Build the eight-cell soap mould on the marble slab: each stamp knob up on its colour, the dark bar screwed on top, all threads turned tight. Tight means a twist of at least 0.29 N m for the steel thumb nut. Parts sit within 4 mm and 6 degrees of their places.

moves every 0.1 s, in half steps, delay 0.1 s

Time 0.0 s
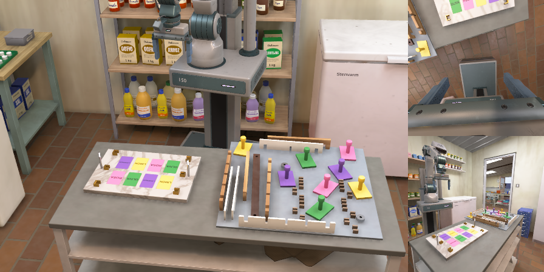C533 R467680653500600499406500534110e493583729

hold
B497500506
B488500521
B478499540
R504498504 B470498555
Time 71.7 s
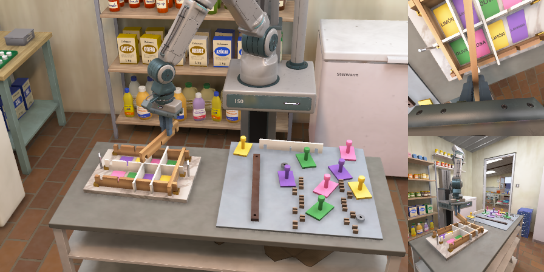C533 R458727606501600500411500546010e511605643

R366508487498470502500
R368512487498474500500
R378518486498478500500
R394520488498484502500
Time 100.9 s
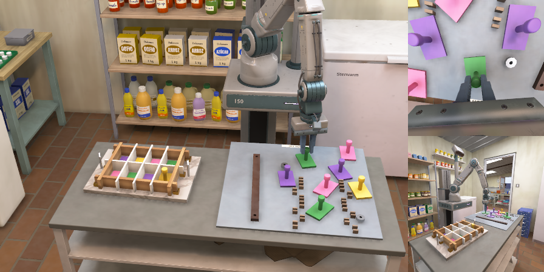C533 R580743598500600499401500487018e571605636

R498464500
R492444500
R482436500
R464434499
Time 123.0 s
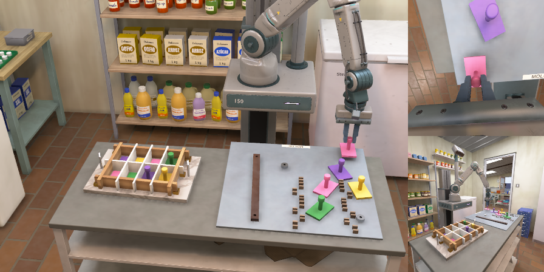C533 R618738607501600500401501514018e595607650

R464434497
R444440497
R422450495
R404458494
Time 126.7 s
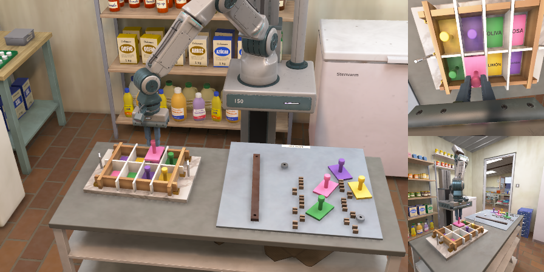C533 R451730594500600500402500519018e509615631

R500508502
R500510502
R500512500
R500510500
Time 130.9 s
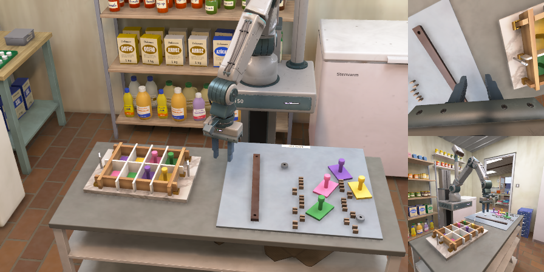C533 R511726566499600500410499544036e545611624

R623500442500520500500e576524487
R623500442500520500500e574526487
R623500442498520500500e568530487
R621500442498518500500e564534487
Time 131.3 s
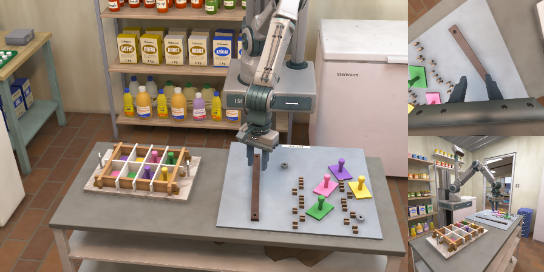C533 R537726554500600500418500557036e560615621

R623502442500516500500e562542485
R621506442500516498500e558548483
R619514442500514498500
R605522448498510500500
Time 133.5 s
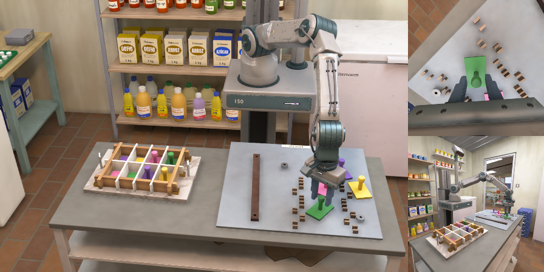C533 R580743534501600499429501570036e582642611

hold
hold
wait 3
R498484500
R498464502
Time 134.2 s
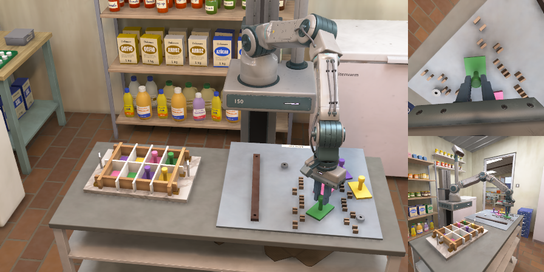C533 R580743534501600499429501570018e582642611

R492442502
R484432504
R468432509500498500500
R450438515500496500500
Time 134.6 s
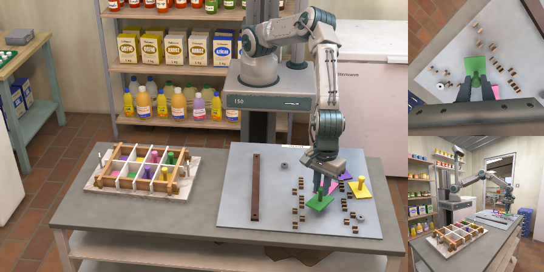C533 R578733534501600499429501570018e581636614

R426448521500494500500e474452518
R408456526500494500500
R393468532500492500500
R381478534500488502500
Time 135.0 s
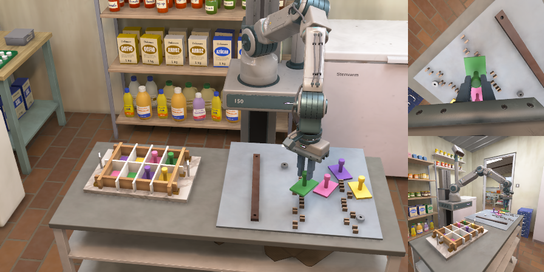C533 R564722538501600499426501567018e575625617

R375488536500486502500
R373496538502484500500
R371500538502484500500
R373500536500482500500
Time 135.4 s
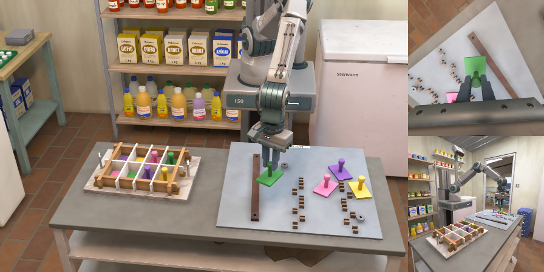C533 R539719545500600499420501560018e562618619

R375498536500482500500
R373498536500482500500e436494501
R371500538500482500500
R373500538500482502500
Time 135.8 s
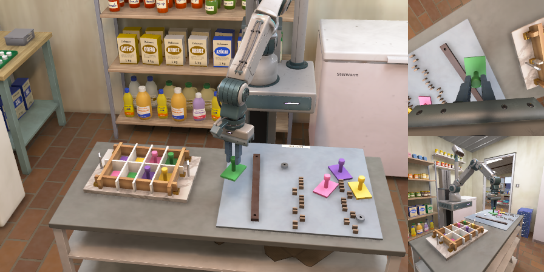C533 R512719553500600499413501549018e548615620

R373498536500482502500
R373498536500482500500
R373500536500482500500
R371500536500482500500
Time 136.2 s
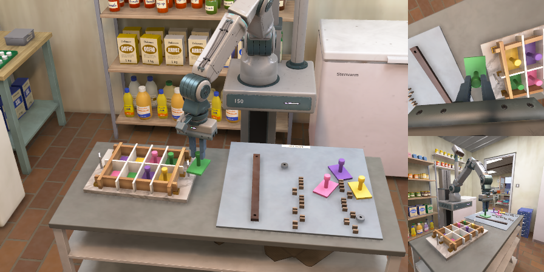C533 R486719561500600499407500537018e533616621

R373502536500484500500
R373504536500486500500e426532503
R375510536500488502500
R379516534500490502500
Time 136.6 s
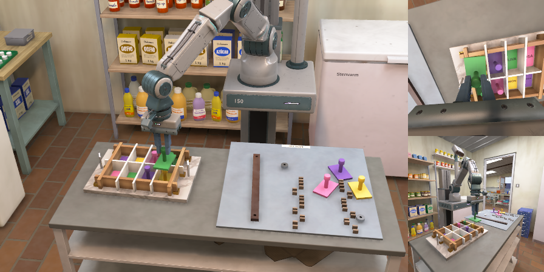C533 R459719568500600500403500526018e516621622

R393524532500492500500
R416532524
R448536513
R472534507498498502500
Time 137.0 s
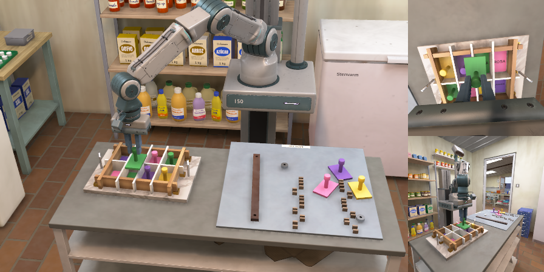C533 R437724575500600500402500520018e501630623

R490522504
hold
hold
hold
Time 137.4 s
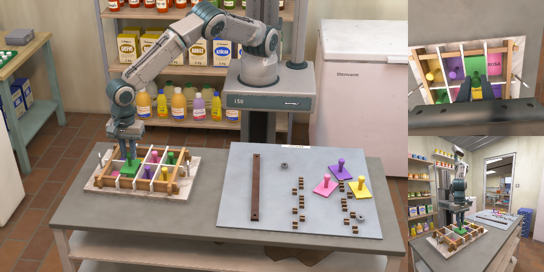C533 R433729576499600499402500519018e498633623

hold
R500502498
R500504498
R500506498
R500506500
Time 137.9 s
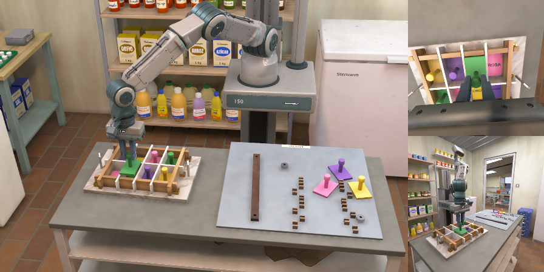C533 R433729575499600499402500519018e498634623

R500508500
R500510500
R500510500
R500510500
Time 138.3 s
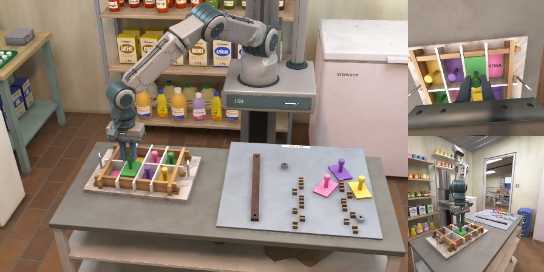C533 R433731575500600499402500519018e498635622

R500510500
R500512500
R500512500
R500512500
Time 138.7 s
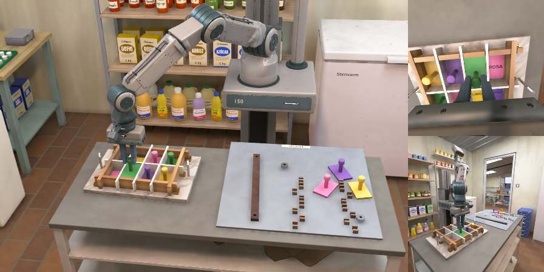C533 R433734575499600499402500519018e497636622

R500510500
R500510500
R500510502
R500510502
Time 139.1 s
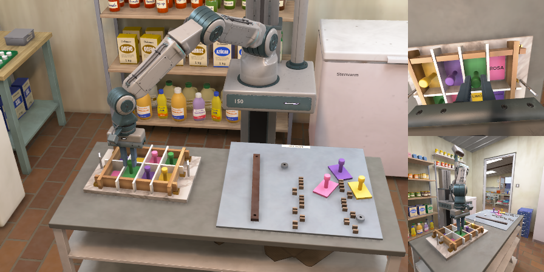C533 R433736575499600499402500519018e497637621

R500510500
R500510500
R500510500
R500512500
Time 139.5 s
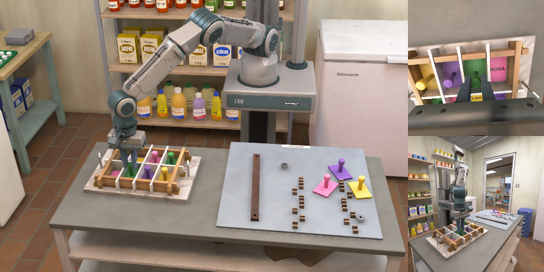C533 R433738575499600499402500519018e497638621

R500512500
R500510500
hold
hold
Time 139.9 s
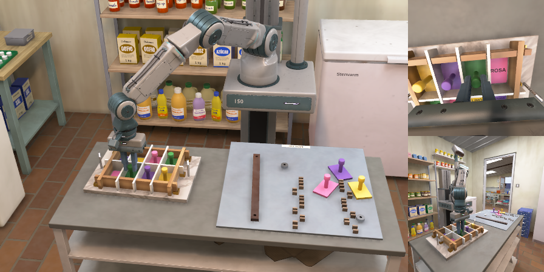C533 R433740575500600499402500519018e496640621

R502504500500500500512
hold
hold
hold
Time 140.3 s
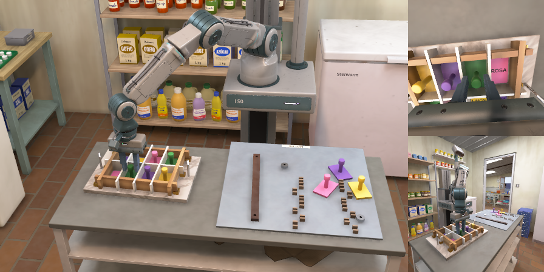C533 R433741575500600499402500519030e496640621

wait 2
R500480500
R502462500
R512456500
R530466497502498500500
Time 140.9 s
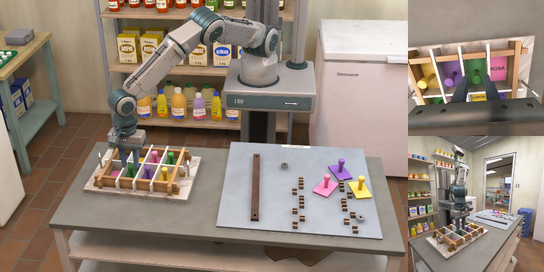C533 R434736575500600499402500519030e497638621

R562474493
R592480488500498500500e566448493
R616484488500496500500e580444494
R628486486500496500500e584444498
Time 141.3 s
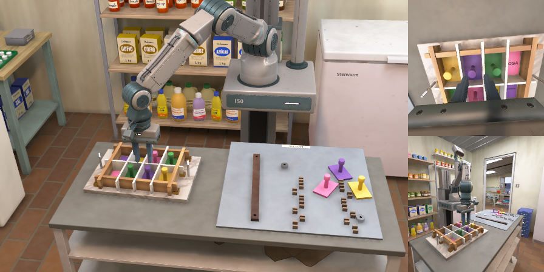C533 R448731574499600499402499518030e505629621

R634490485500494500500e582450502
R636492485500494500500
R636494487502494498500
R634494487500494498505
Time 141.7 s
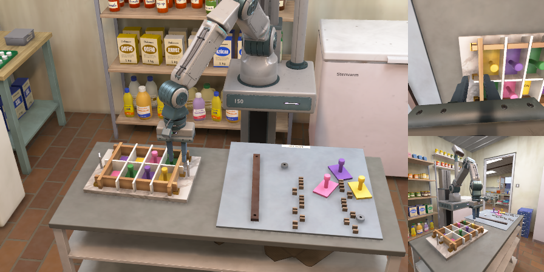C533 R476729571499600499401499514030e523618621

R634496485500492500500
R634496485500492500500
R634496485502492500500
R634496485500492498500e574486509
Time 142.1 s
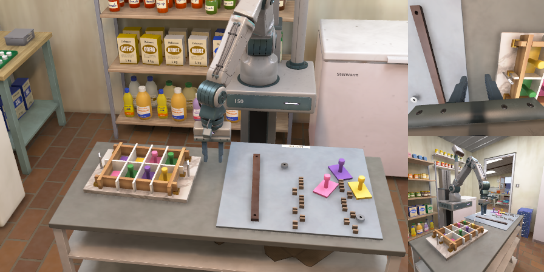C533 R504728568499600499400500509035e538612624

R634498485500492498500
R634500485500492500500
R634500485500492500500
R634500485500492500500
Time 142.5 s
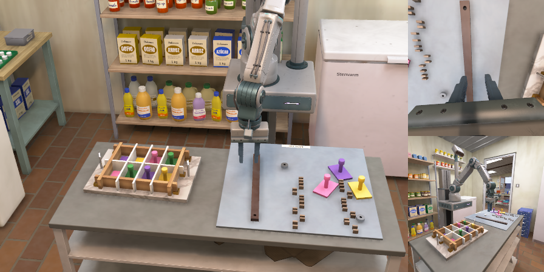C533 R531728565500600499400500503035e553610626

R632500485500492500500
R634502485500492500500
R634502485500492498500
R634502485500492498500
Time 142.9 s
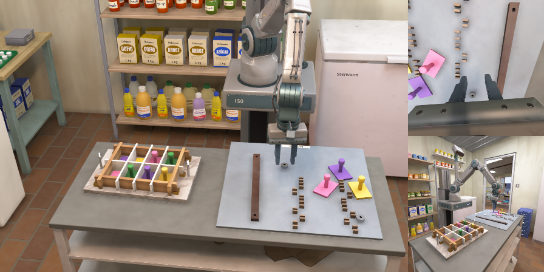C533 R559728562500600499400500497035e566610627

R632504485500494500500e568524505
R634506485500494500500e570530505
R634508485500494500500e566534503
R630510486e562538499
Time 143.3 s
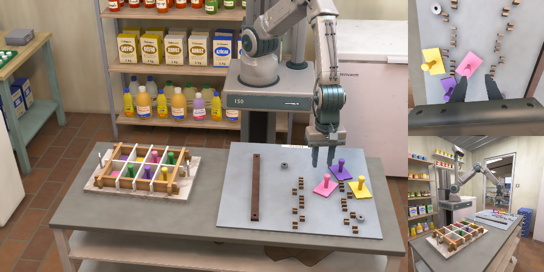C533 R587729559500600500400500493035e580615628

R622514488500496500500
R606518488
R574522491
R544522495
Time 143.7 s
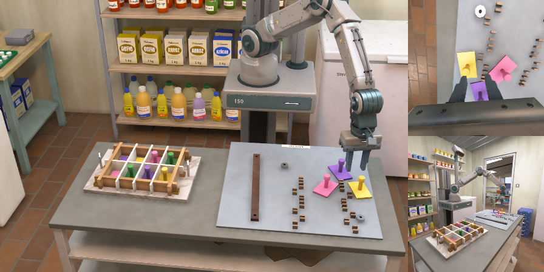C533 R611732557500600500400500490035e592624628

R520514498
hold
hold
hold
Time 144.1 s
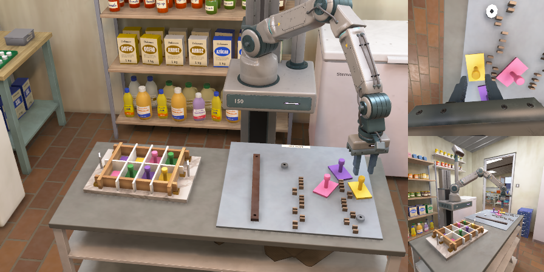C533 R615735556500600500400500490035e595627627

R500500500
R500504500
R500518500
R500534500498498500500
R500538500
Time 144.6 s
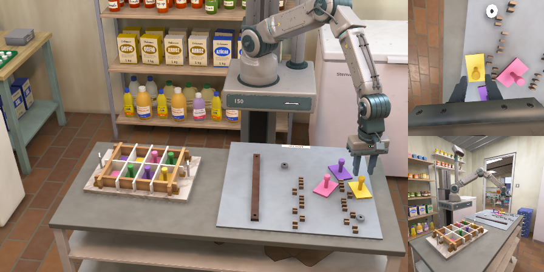C533 R615736556500600500400500490035e595628626

R500532502
R500518500
hold
hold
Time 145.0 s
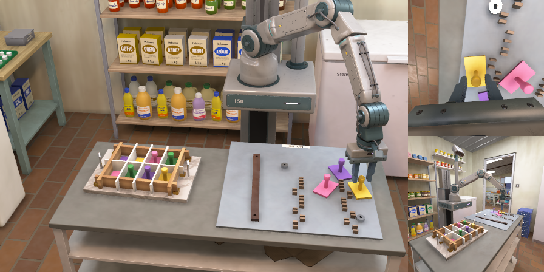C533 R615743556500600499401500489035e596631625

R498498500500500498465
hold
hold
R500500502
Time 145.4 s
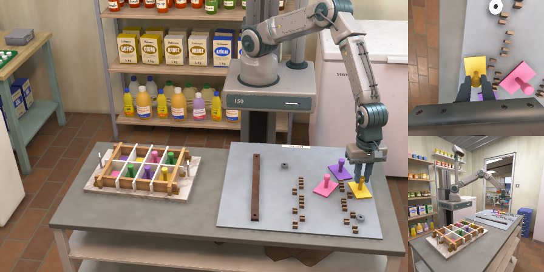C533 R615743556501600499401501489018e595631625

hold
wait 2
R500484500
R498464500
R492444502
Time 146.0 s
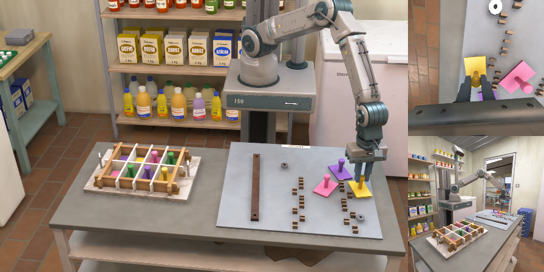C533 R615741556501600499401501489018e595631625

R482434504
R464434509
R444440511500502502500
R422450517502504502500
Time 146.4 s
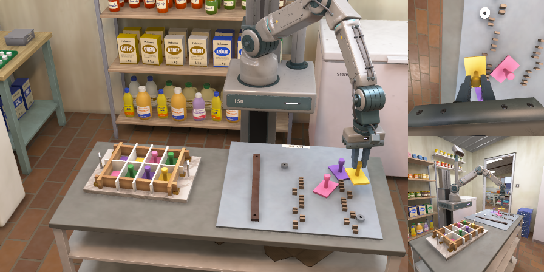C533 R610728558501600499401501490018e592622629

R404458522e456450523
R386468526500504500500e450450523
R377476530500504500500e444454519
R371486530500506500500e440460515
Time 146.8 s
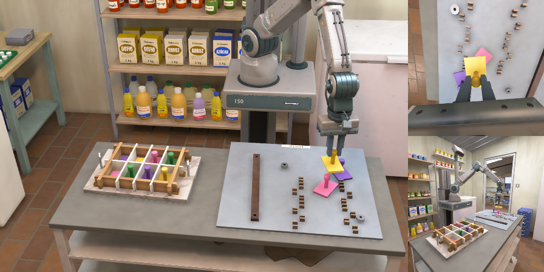C533 R589720562500600499400500492018e583612634

R369492531500506500500e440468509
R369498531502506500500e442474507
R371498530500506500500
R371500530500508500500
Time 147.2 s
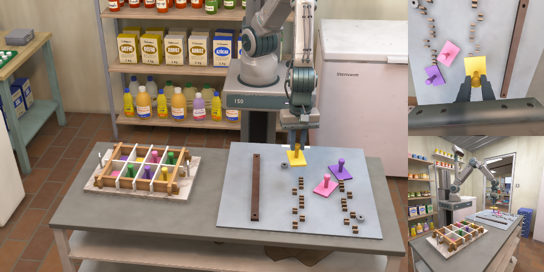C533 R562719568501600499400501497018e570604636

R369498531500508502500
R369500531502508502500
R371500530502508500500
R371500528500508500500
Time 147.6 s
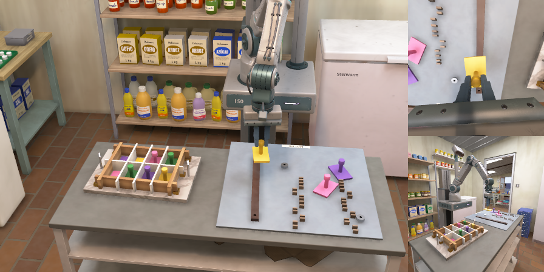C533 R535719575500600499400500502018e558601637

R371498528500508500500
R371500530500508500500e446504493
R371500530500508500500
R369500531500508502500
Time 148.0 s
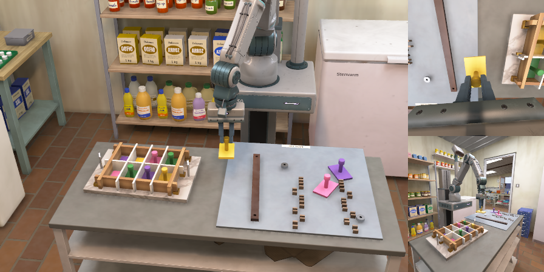C533 R508719581501600499400501508018e545601636

R369500531500508502500
R371500530500508500500
R371500528500508500500
R369502529500506502500
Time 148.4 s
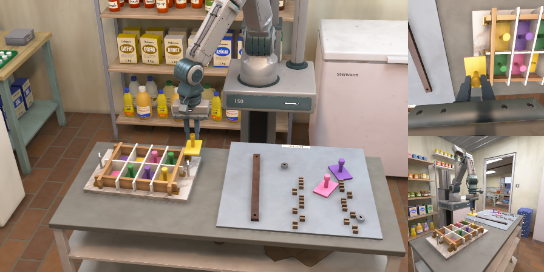C533 R481719587500600499401500514018e532604634

R369506529500506502500
R371510530e428538487
R377518528500504500500e426544487
R394526524e432546491
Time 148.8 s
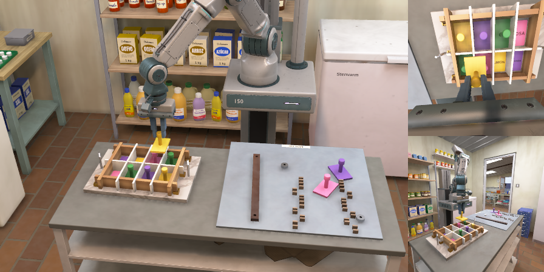C533 R453720593500600500401500517018e516610632

R414530520e440542493
R444532513498502500500e458534493
R470532507e474526492
R490522504e488514496
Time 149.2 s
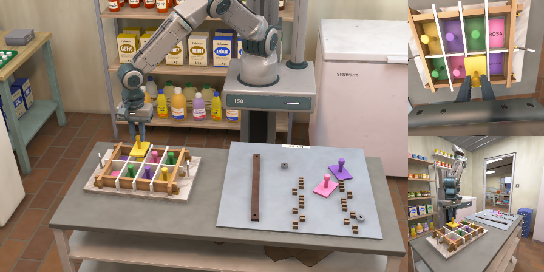C533 R438727597500600499402501519018e504619630

R498508500500500502500e498504500
hold
hold
hold
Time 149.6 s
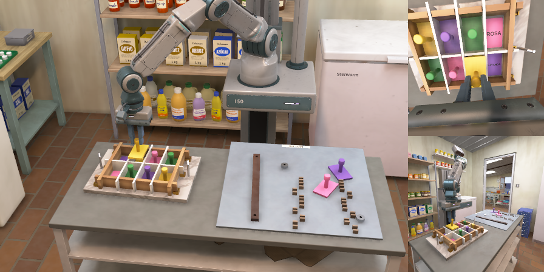C533 R437729597499600499402500519018e502621630

R500500500
R500504498
R502506498
R502506500
R500508500
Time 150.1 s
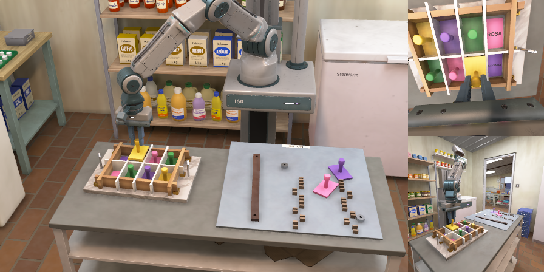C533 R437730597500600499402500519018e502621629

R500510500
R500512500
R500510502
R500510502
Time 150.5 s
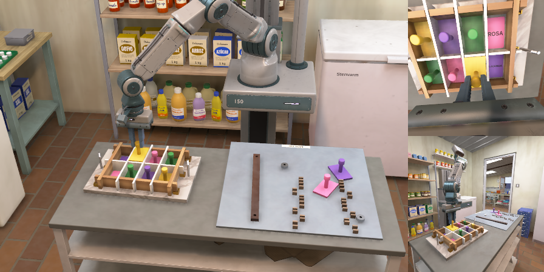C533 R437732597499600499402500519018e502622629

R500510500
R500512500
R500512500
R500510500
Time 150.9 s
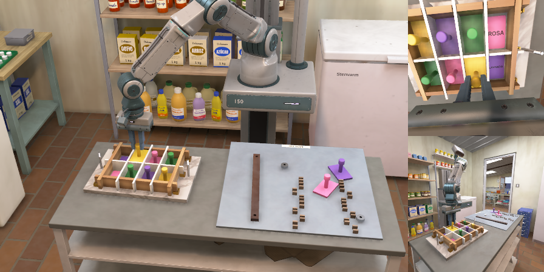C533 R437734597499600499402500519018e501623629

R500510500
R500510500
R500512500
R500510500
